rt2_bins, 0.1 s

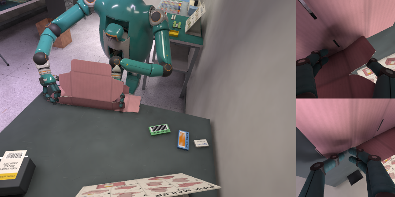R 615 -137 820, 41 48 -77, -21 87 44, 9, tips 0 -11 144, 12 15 147, -12 15 146. L 502 186 841, 55 22 -81, 9 94 32, 86, tips 0 52 145, 12 -51 146, -12 -51 146. Base. Camera 1112 539 1558, -71 -18 -68, -35 93 12

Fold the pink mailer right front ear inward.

0 123 127 127 128 127 123 216 128 127 128 128 128 128 128 128 128 128 128 128 128 128 128 68 128 128 128 128 128 128 128 128 128 128 128 128
